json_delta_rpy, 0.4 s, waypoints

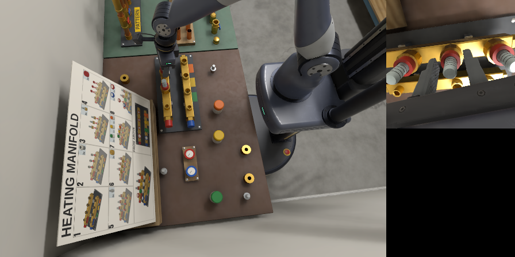R 542 -96 125, 13 2 -99, 14 -99 0, 39. Base. Camera 507 369 801, -6 -31 -95, -99 12 3

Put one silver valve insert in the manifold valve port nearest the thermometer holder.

{"arm": {"position": {"x": 0.8, "y": 1.5, "z": 30.1}, "grip": 0.33}, "base": {"forward": -0.2, "left": 0.0, "turn_left": 0.0}}
